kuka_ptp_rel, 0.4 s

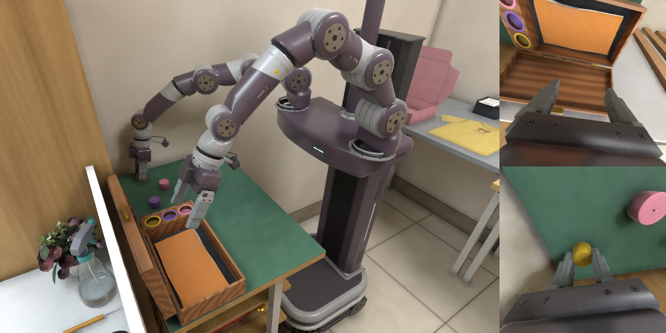R joints 22 78 9 40 7 42 -27, 620 -393 31, 20 0 -98, -1 100 0, 34. L joints -7 32 16 85 -8 20 15, 611 135 239, 47 0 -88, -1 100 -1, 85. Torso joints 707. Base. Camera 758 668 710, -43 -72 -55, -86 51 1

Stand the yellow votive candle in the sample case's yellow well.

R: PTP_REL {A1 -1.04, A2 -9.86, A3 1.81, A4 6.64, A5 -0.45, A6 1.28, A7 1.45}
R: GRIP(24.6)
L: PTP_REL {A1 0.03, A2 -0.09, A3 0.03, A4 0.10, A5 0.04, A6 -0.07, A7 -0.05}
